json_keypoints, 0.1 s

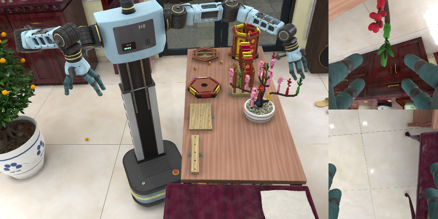R 454 -286 570, 0 0 -100, 47 88 0, 112, tips 19 -66 131, 19 66 131, -19 66 131, -19 -66 131. L 451 728 331, 39 24 -89, -63 77 -7, 50, tips 18 33 131, 19 -33 131, -19 -33 131, -19 33 131. Base. Camera 1421 -239 1197, -74 19 -64, 33 94 -9
{"right": {"points": [454.7, -285.5, 689.9, 423.1, -343.6, 570.0, 485.6, -227.6, 569.8], "thumb": [18.6, -65.9, 131.1], "index": [18.6, 65.7, 131.2], "middle": [-18.6, 65.7, 131.2], "ring": [-18.6, -65.7, 131.2]}, "left": {"points": [403.5, 699.6, 437.3, 428.7, 755.4, 328.4, 472.6, 701.5, 333.1], "thumb": [18.5, 33.0, 130.9], "index": [18.6, -32.9, 131.3], "middle": [-18.6, -32.5, 131.1], "ring": [-18.6, 32.8, 131.0]}, "base": [0.0, 0.0, 0.000]}

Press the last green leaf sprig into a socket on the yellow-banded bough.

{"right": {"points": [455.0, -285.7, 689.8, 423.3, -343.7, 569.9, 485.8, -227.7, 569.7]}, "left": {"points": [388.3, 666.8, 500.4, 413.4, 722.5, 391.3, 457.5, 668.3, 396.2], "thumb": [18.5, 33.3, 130.9], "index": [18.6, -33.3, 131.3], "middle": [-18.6, -32.3, 131.1], "ring": [-18.6, 33.0, 130.6]}, "base": [-0.1, 0.0, 0.000]}
